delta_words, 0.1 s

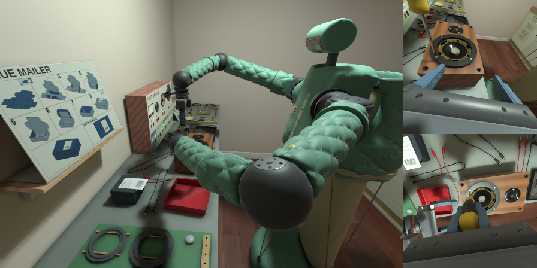R -96 335 952, 0 100 0, 5 0 100, 29. L -22 459 861, 29 53 80, 94 0 -35, 110. Base. Camera 1443, 0 40 92, 100 -1 0

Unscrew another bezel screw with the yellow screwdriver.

R left 1 up 1 cw 27 close 10 L right 0 tipaway 0 B500500500
